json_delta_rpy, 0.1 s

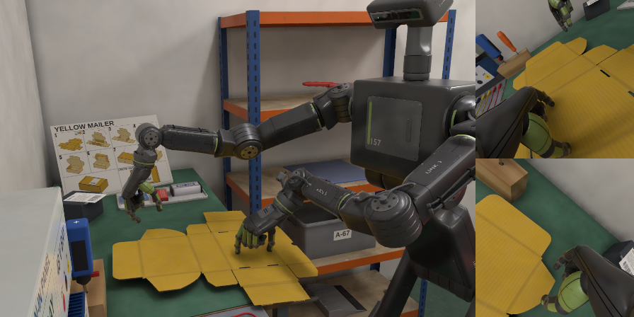R 611 -410 90, -37 11 -92, 89 -24 -39, 33, tips 15 14 124, 15 80 125, 6 44 74, -10 40 66, -21 39 60. L 402 -177 19, 4 -16 -99, -96 27 -8, 49, tips 15 -4 125, 15 -93 126, 6 -43 74, -10 -40 66, -22 -39 59. Base. Camera 964 691 556, -49 -83 -27, -86 52 -3

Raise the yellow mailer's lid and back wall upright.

{"right": {"position": {"x": 2.5, "y": 0.2, "z": -12.5}, "rotation": {"roll": 0.0, "pitch": 0.3, "yaw": 0.0}}, "left": {"position": {"x": -0.3, "y": -0.3, "z": 0.5}, "rotation": {"roll": -0.1, "pitch": -0.5, "yaw": 0.0}, "grip": 0.58}}
